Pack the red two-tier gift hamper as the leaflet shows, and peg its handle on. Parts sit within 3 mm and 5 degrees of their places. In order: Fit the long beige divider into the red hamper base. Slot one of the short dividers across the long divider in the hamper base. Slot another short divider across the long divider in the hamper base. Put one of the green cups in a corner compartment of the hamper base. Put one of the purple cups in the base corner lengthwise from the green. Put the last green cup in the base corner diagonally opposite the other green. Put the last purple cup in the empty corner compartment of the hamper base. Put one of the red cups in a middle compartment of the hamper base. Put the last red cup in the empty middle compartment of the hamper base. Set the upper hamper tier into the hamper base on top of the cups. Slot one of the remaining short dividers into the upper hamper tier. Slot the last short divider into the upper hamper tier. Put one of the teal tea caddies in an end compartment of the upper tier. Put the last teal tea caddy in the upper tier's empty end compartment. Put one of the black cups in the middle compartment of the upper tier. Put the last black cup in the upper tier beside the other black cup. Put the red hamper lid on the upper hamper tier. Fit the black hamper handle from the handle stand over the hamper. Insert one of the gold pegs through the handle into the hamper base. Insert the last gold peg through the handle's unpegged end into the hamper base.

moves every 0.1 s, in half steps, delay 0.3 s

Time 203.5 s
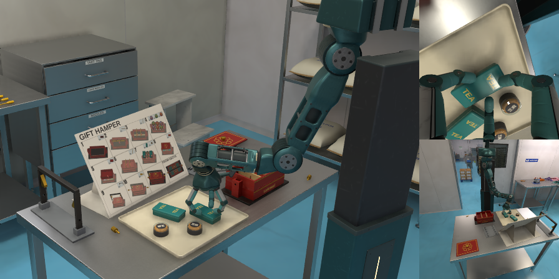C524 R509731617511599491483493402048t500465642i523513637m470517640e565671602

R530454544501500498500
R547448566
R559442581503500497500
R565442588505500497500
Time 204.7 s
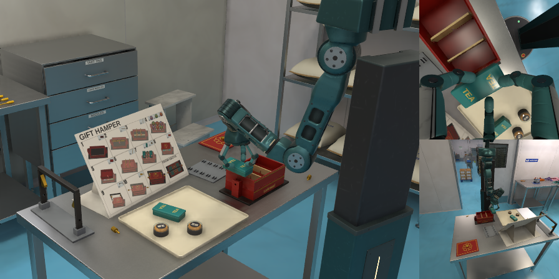C524 R539704656519598501478505403048t500464642i523513637m470517640e578674610

R567502571503498495500m505496498
R552508556m505496498
R536512542m505495498
R518516522m505495498
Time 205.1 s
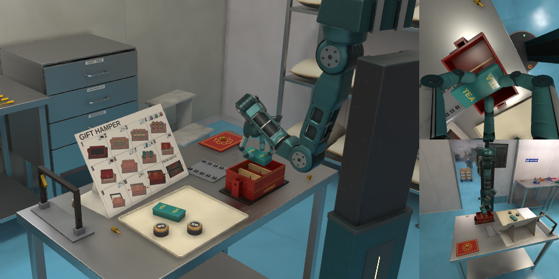C524 R557703675524597506477512403048t500464642i523513637m470517640e584674612

R506518507502500499500m505495498
R500512500m505495497
R498504499502500499500m505495497
Rm505495497
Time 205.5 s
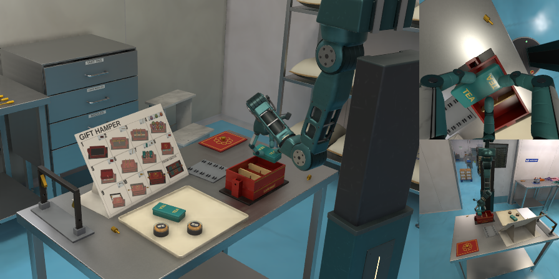C524 R566705684525597507478512403048t500465642i523513637m470517640e585674614

Rm505495497
Rm505495497
Rm505495497
Rm505495498
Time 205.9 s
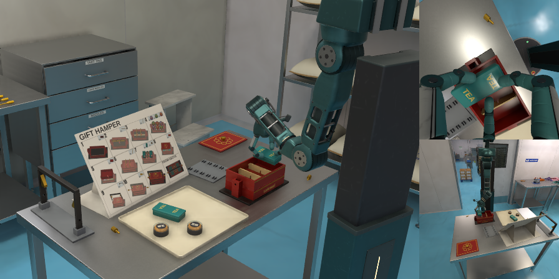C524 R566707684525596508478513403048t500465642i523513637m470518640e586674613

Rm505495498
Rm505495498
Rm505494497
R500502500m505494497
R501516502496500499500m505494497
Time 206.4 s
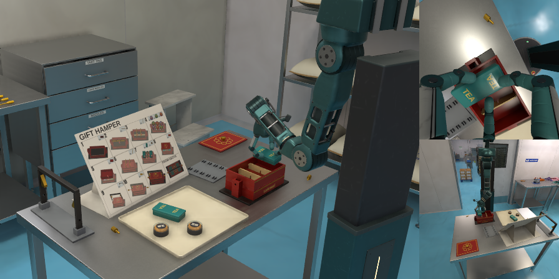C524 R566707684525596508478513403048t500465642i523513637m469518640e586674613

R501530504489502499500m505494498
R500534506489502499500m505494498
R499532504492500500500m505494498
R498526501m505494497
R500518500m505494497
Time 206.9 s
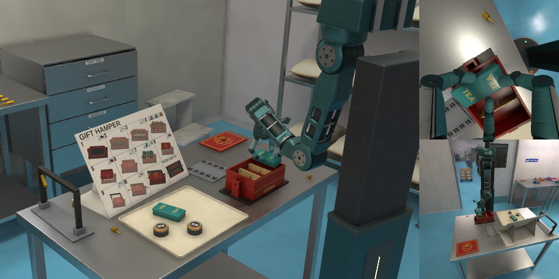C524 R567710684526596503477510403048t500465642i523513637m470518640e585674614

Rm505494497
Rt500505497m504496498
Rt500501500m501499500
R500498500t500499501m500500501
